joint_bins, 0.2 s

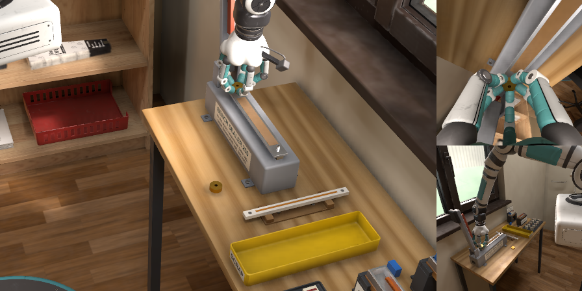R joints 8 62 90 17 28 -166, 619 -45 116, 4 13 -99, -79 61 5, 21, tips 0 -18 145, 17 -6 145, 13 14 145, -10 16 146, -17 -6 145. Torso joints 857. Base. Camera -294 -1063 1051, 50 59 -63, 80 -60 7

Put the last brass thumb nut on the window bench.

128 125 130 127 129 129 10 128 128 128 128 128 128 127 129 127 128 128 128 127 129 128 128 128 128 128
